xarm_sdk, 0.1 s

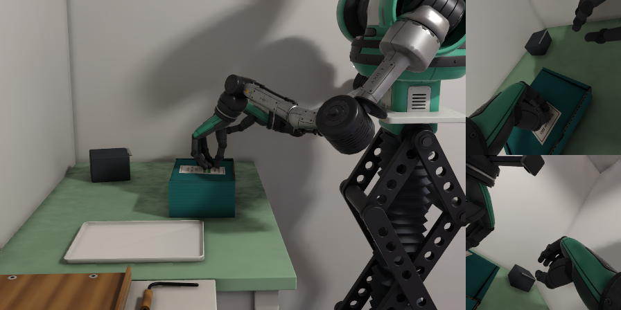R 425 -220 170, 87 -4 -49, 49 -2 87, 15, tips 15 32 124, 22 62 126, 4 62 125, -12 63 122, -27 65 110. L 447 -51 101, -10 0 -100, -88 46 9, 1, tips 15 -38 124, 21 -54 124, 4 -54 124, -12 -57 122, -28 -59 109. Base. Camera 477 1439 460, -5 -97 -22, -100 5 0
right.set_servo_cartesian([425.2, -219.8, 169.5, 119.6, 0.3, 87.3])
right.set_gripper_position(136)
right.move_thumb(14.9, 31.6, 124.5)
right.move_index(21.6, 62.1, 125.6)
right.move_middle(4.2, 61.8, 125.3)
right.move_ring(-12.0, 62.7, 121.6)
right.move_little(-27.4, 64.7, 109.5)
left.set_servo_cartesian([447.4, -51.0, 101.2, 175.0, -2.6, -117.4])
left.set_gripper_position(7)
left.move_thumb(14.8, -37.8, 124.0)
left.move_index(20.7, -53.6, 124.2)
left.move_middle(4.2, -53.6, 123.9)
left.move_ring(-12.4, -57.0, 121.9)
left.move_little(-27.7, -58.6, 109.3)
base.move(0.0, 0.0, 0.0)

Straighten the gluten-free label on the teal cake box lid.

right.set_servo_cartesian([426.6, -220.0, 168.8, 119.7, 0.3, 87.4])
right.set_gripper_position(137)
right.move_thumb(14.8, 31.2, 124.4)
right.move_middle(4.2, 61.9, 125.3)
right.move_ring(-12.0, 62.1, 121.5)
left.set_servo_cartesian([480.5, -51.8, 101.0, 174.9, -2.6, -117.3])
left.set_gripper_position(50)
left.move_thumb(14.9, -37.6, 124.0)
left.move_index(21.7, -58.6, 126.2)
left.move_middle(4.2, -58.6, 125.9)
left.move_ring(-12.4, -57.6, 121.9)
left.move_little(-27.7, -59.4, 109.3)
base.move(0.1, 0.0, 0.0)
